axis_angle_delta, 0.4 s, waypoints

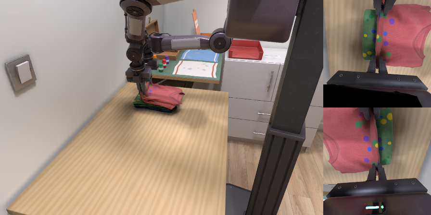R 556 -146 95, -5 -2 -100, 96 26 -5, 6. L 524 -24 95, -1 -16 -99, -96 -26 5, 7. Base. Camera -32 824 595, 40 -76 -51, -89 -46 -1

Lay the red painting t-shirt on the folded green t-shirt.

right position: 1.7 0.4 -1.5; rotation: -0.20 0.98 0.00 2.8; gripper: 0.4
left position: 1.7 0.5 -1.5; rotation: -0.22 0.97 0.00 2.8; gripper: 0.5
base: 0.0 0.0 0.0
